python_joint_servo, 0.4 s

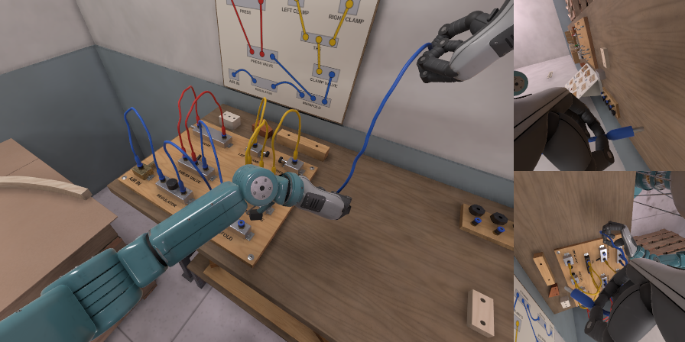R joints 69 62 -21 108 92 -93 -129, 511 -330 438, 94 16 -31, -35 51 -79, 0, tips 19 38 107, 19 53 108, 7 45 63. L joints 51 -4 -62 76 73 -42 -108, 456 -231 146, 60 -62 -50, 71 70 -1, 0, tips 18 -38 106, 19 -52 108, 7 -43 71. Torso joints 348. Base. Head -7 46. Camera 134 -10 585, 69 -9 -72, -13 -99 0
right.servo_j([1.211, 1.083, -0.368, 1.893, 1.598, -1.619, -2.248])
right.gripper.move(0.000)
right.move_thumb(0.019, 0.038, 0.107)
right.move_index(0.019, 0.053, 0.108)
right.move_middle(0.007, 0.045, 0.063)
left.servo_j([0.882, -0.064, -1.085, 1.325, 1.273, -0.726, -1.881])
left.gripper.move(0.000)
left.move_thumb(0.018, -0.038, 0.106)
left.move_index(0.019, -0.052, 0.108)
left.move_middle(0.007, -0.043, 0.071)
torso.move(0.348)
base.move(0.000, 0.000, 0.000)
head.move(-0.128, 0.800)

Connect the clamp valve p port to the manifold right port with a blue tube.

right.servo_j([1.214, 1.072, -0.375, 1.899, 1.591, -1.617, -2.222])
right.move_thumb(0.019, 0.051, 0.099)
right.move_index(0.022, 0.040, 0.100)
right.move_middle(0.007, 0.045, 0.062)
left.servo_j([1.000, -0.004, -1.114, 1.518, 1.114, -0.752, -1.518])
left.move_thumb(0.022, -0.061, 0.089)
left.move_index(0.025, -0.030, 0.089)
left.move_middle(0.007, -0.044, 0.066)
